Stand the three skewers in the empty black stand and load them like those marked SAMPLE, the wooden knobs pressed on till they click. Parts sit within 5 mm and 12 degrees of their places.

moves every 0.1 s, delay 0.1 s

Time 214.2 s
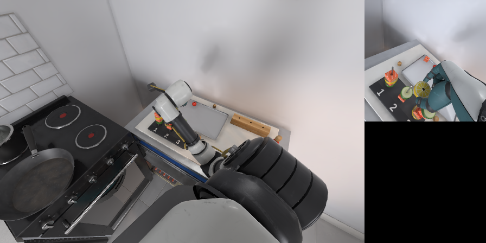C550 R489617371480598505522500598024t515518624i515571626m506544567r490541559l478540553e531625300 E457550

hold
hold
hold
R490499501
R481500503
R479502503
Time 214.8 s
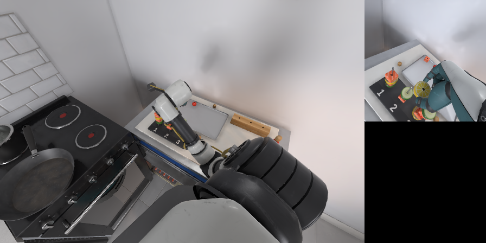C550 R488617372480598505522500598024t515518624i515571626m506544567r490541559l478540553e529625300 E457550

R484505502
R492508501
R498509500
R501511499
R500513498
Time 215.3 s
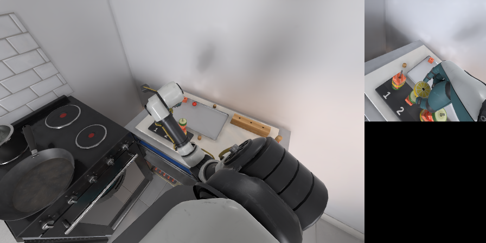C550 R482620373480598504522500598024t515518624i515571626m506544567r490541559l478540553e521626297 E457550

R499522498
R499530498
R499530499
R500521499
R500510499
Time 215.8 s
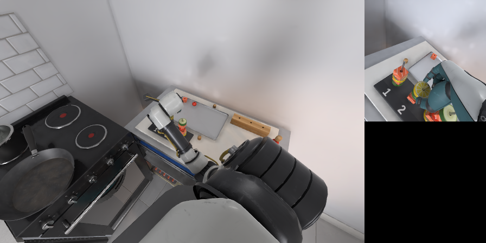C550 R482631373480598504522500598024t515518624i515571626m506544567r490541559l478540553e524629291 E457550

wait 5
R500498499
hold
hold
hold
R500497499t500503500i501497500
R500496500t499500500i500499500
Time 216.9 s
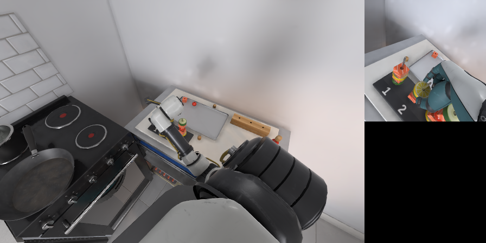C550 R482634373480598505522500598024t515518624i515571626m506544567r490541559l478540553e526629290 E457550

R500495500t500498500i500502500
R500494500t500496500i500504500
R506489503t501491500i500511500m500500502r500500502l500500502
R513486508500499501500t501494500m500500504r500500503
R524488521501500503500t500498500i500505499m500500505r500500503
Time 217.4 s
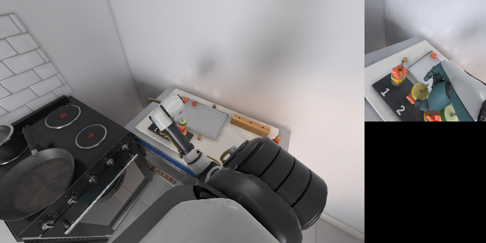C550 R484632374480598505522500598035t515511625i515580626m506544568r490541560l478540554e527629292 E457550

R530496533501500504500t500501500m500500505l500500502
R530504545501501504500r500500502
R524510552501502504500t500501500m500500502r500500502l500500502
R517515555501502505500r500500502
R513518555501502505500r500500502l501500501
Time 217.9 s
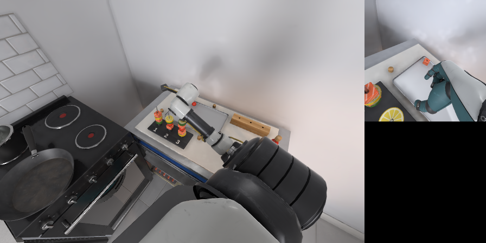C550 R496632392474596506523500597036t515511625i515582625m506544574r490541564l478540557e550618307 E457550

R512519556502503505500l501500501
R512520556502503504500r500499501
R512521557502503504500l500499501
R511521555502503504500
R510520552502503504500
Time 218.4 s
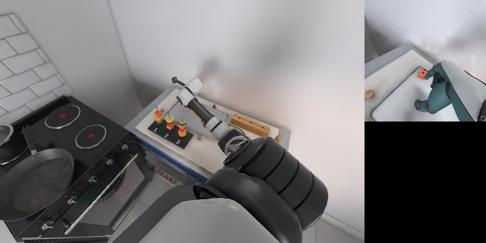C550 R502642419467594508527501596036t515512625i515582625m506544574r490540566l478540559e548612317 E457550

R508518546502502504500l501500501
R506513535
R503509523502501501500
R500504511
hold
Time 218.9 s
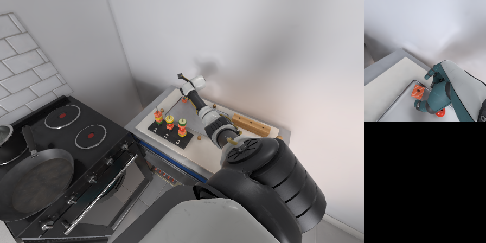C550 R506649437463592511529501596036t515512625i515582625m506544574r490540566l479539560e535605327 E457550

hold
hold
hold
R497505499t500504500i500495500
R496512500501499501500
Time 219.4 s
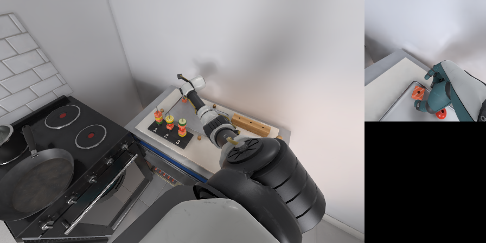C550 R506650437463592511530500596036t515512625i515582625m506544574r490540566l479539560e533605328 E457550

R495517499501498501500t500504500i500495500
R496517499t500504500i500496500
R497515498500499500500t500502500i500498500
R499513498t500505499i500495499m500500498r500500498l500500498
Rt500502500i500498500m500500501r501500500l500499500
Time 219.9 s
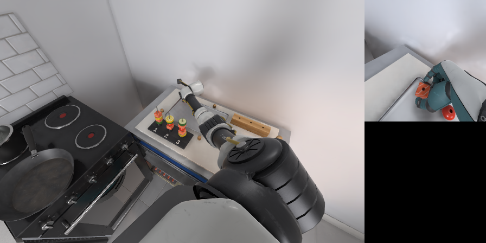C550 R504658438462592511528500596027t515517625i515575625m506544574r490540566l479539560e529604329 E457550

R500501498t500505499i500495499m500500498r500500498l500500498
Rt500499500i500502501m500500501r500500501l500500501
R500498498
hold
Rt500504500i500495500
hold
Ri500494500
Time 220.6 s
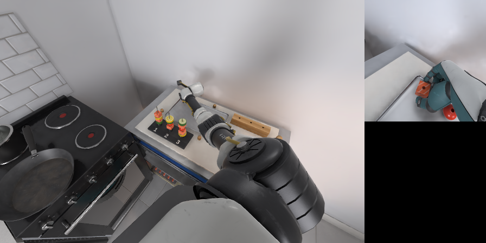C550 R504660438462592511528500596024t515520624i515574626m506543574r490540566l478539560e528604329 E457550

Rt500504500i500494500
Ri500494500
Rt500500501i500496500
Rt500503500i500495499r500500499l501500499
Rt500506499i500495498m500500497r500500497l501500497
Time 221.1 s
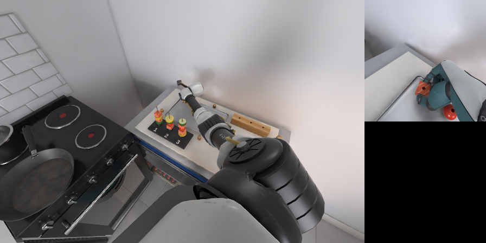C550 R504660438462592511528500596017t515523625i515567626m506543574r490540566l478539560e528604329 E457550

Rt500509498i501493498
Rm500500497r500500497l500500497
Ri501493499m500500497r500500497l500500498
Rt501506499m500500497l500501498
Rm500500497r500501498l500501498
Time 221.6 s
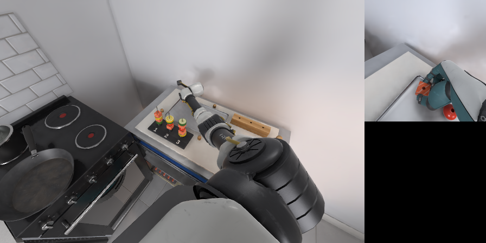C550 R504660438462592511528500596015t515525624i515566626m506544570r490540562l479539556e528604329 E457550

hold
hold
Rt500507499m500501499r500501499
R501497498
hold
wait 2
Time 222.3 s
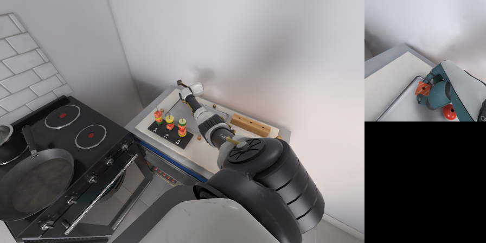C550 R505659438462592511528500596015t515525625i515566626m507545566r490542559l478540554e528604329 E457550

R500488497
R499478494
R498468487500501500500
R497466476500503500500
R495466465500504500500
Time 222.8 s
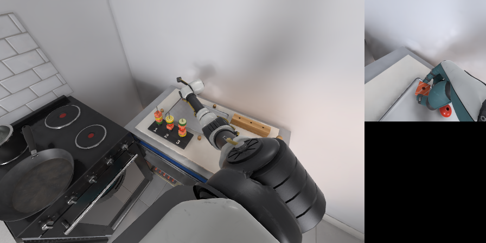C550 R504652435462592511528500596015t515525625i515566626m507545566r490542559l478540554e533606327 E457550

R493467456500505500500
R491466450500505500500
R490466446500506500500
R490466444500506500500
R490467443499506500500
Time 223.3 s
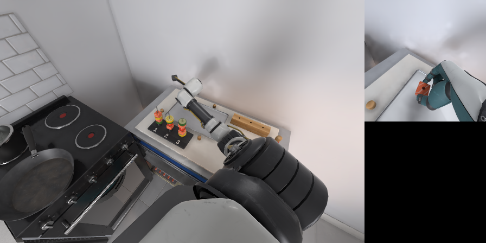C550 R501637415464592516537499593015t515525625i515566626m507545566r490542559l478540554e547613316 E457550

R490468442499506500500
R489468442499506500500
R489469442499506500500
R487469443499506500500
R484473443499506500500
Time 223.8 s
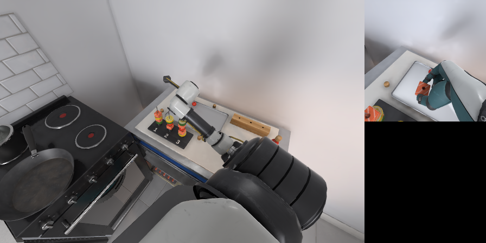C550 R496622389466592519546499589015t515525625i515566626m507545566r490542559l478540554e550618307 E457550

R481477446499506500500
R480485456499505500500
R483491469499504500500
R489496484
hold
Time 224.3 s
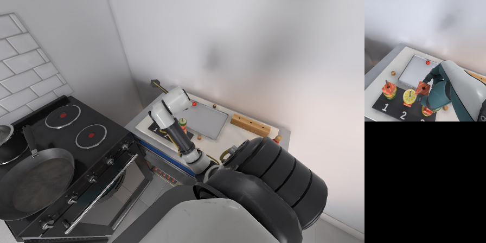C550 R489615369467592521554500584015t515525625i515566626m507545566r490542559l478540554e525628293 E457550

R499499499
hold
hold
hold
hold
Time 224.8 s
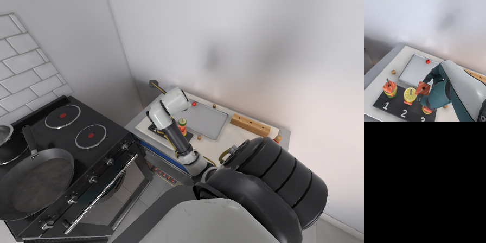C550 R489615368467592521554500584015t515525625i515566626m507545566r490542559l478540554e521629291 E457550

R497499499
R497500500
hold
hold
hold
R492498504
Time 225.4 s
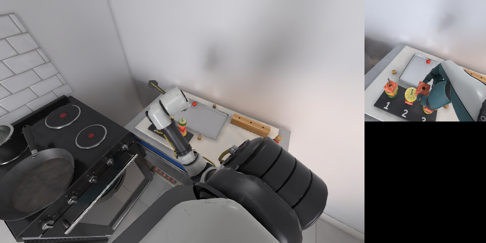C550 R488615368467592521554500584015t515525625i515566626m507545566r490542559l478540554e521629291 E457550

R485499510
R483502511
R487506508
R493508504
R497508501
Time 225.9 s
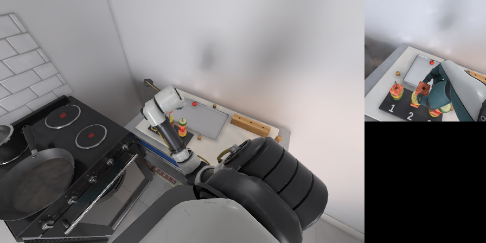C550 R483617372467592521554500584015t515525625i515566626m507545566r490542559l478540554e516628291 E457550

R500508499
R500510498
R500517498
R499524499
R500524499
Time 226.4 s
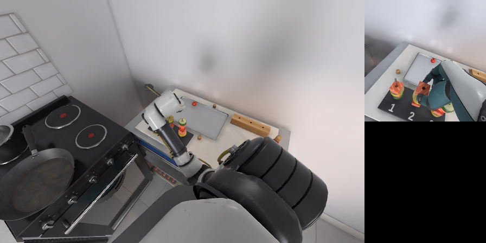C550 R483623373467592521554500584015t515525625i515566626m507545566r490542559l478540554e517629289 E457550

R500517499
R500508499
hold
hold
hold
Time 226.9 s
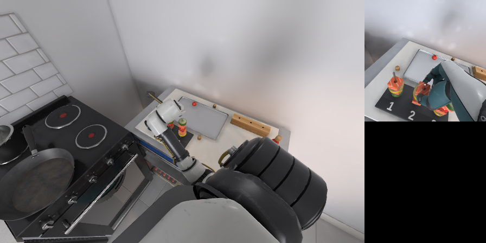C550 R483630373467592521554500584015t515525625i515566626m507545566r490542559l478540554e521630285 E457550

hold
R499498499
hold
R500498500
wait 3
R499497499t501505499i501495499
R499496499t500502500i500498500
R500495499t500499500i500501500
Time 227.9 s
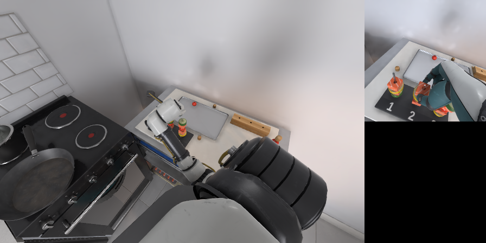C550 R483629373467592521554500584015t515525625i515566626m507545566r490542559l478540554e521630285 E457550

R501494499t500497500i500503500
R507489500500502500500t500495500i500505500
R516484502500506500500t500492499i500509499m500500502r500500502l500500502
R532487510500511500500t500495499i500506499
R545496518500516500500t500499500m500500505
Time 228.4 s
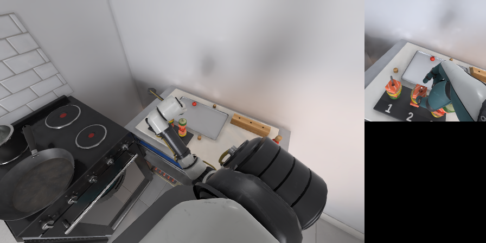C550 R486626373467592522556500583024t515519625i515572626m507545567r490542560l478540554e523629288 E457550

R552507526500520500500t500502500m500499505r500500502l500500502
R551514531500521499500m500499505
R549518534500522499500r500500502l500500502
R547520535500522499500r500500502
R546521535501522500500l500500501
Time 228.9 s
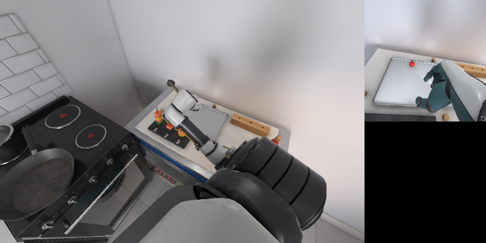C550 R508629386476592530578500563026t515518624i515575625m507543574r490541563l478540557e546623301 E457550

R546522535501521500500r500500502
R546522536501521500500r500499501
R547522536500521500500r500499501l501499501
R547521536500521499500r500499501
R546521536500521499500
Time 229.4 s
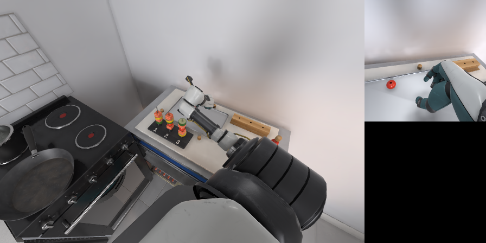C550 R531640403487592537595500532026t515519624i515575625m507543574r490541565l478540558e555615310 E457550

R544521535500521499500
R541520533500519500500
R532515526501515500500
R522510517501511500500
R510504508
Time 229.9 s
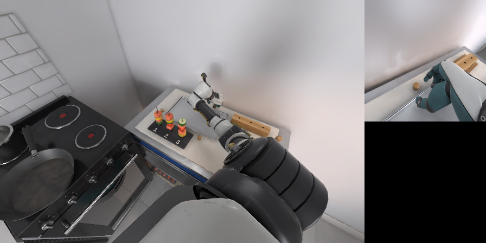C550 R552650419499592539600500501026t515519624i515575625m507543574r490540566l479539559e547609321 E457550

hold
hold
R499498498
hold
R500502500t500502500i500499500
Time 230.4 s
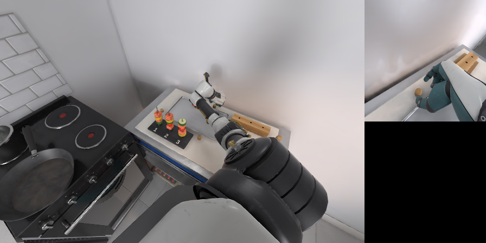C550 R555652421501592539600500496026t515519624i515575625m507543574r490540566l479539559e545608323 E457550

R500508502t500506500i500495500m500500498r500500498l500500499
R501514504t500501500i500499500m499500500r499500500l500500501
R501518503500501499500t500505499i500495499m500500499r500500499l500500499
R501518502t500501500i500499500m500500501r500500501l500500501
R499516500500500500500t500505500i500495500m500500499r500500499l500500499
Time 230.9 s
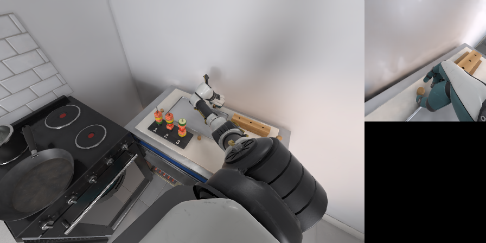C550 R555657422502592539600500496020t515522624i515572625m506543573r490540565l479539559e541608324 E457550

R500510499t500498501i500502501m500500501r500500501l500500501
R500504498t500498500i500501500
hold
Rt500499500
hold
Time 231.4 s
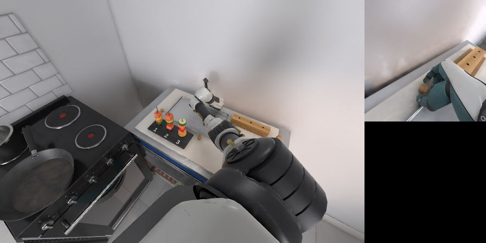C550 R555662423502592539600500496020t515522624i515571625m506543574r490540566l478539560e538608325 E457550

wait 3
R501497498
hold
hold
R500498499
hold
Rt500505500i500497500
